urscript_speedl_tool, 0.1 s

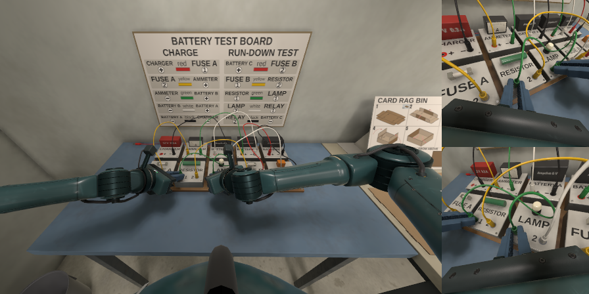R -22 403 350, -38 63 67, 87 1 49, 10. L -150 405 352, 46 61 65, 81 0 -58, 10. Base. Head 0 38. Camera 469, 0 62 79, 100 0 0

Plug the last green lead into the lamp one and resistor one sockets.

speedl(in_tool([0.000, 0.000, 0.000, 0.00, 0.00, 0.00]), a=5) # right
rq_move(198) # right
speedl(in_tool([0.000, 0.000, 0.000, -0.01, -0.01, -0.03]), a=5) # left
rq_move(198) # left
set_base([0.000, 0.000, 0.00])
set_head([0.00, 0.00])
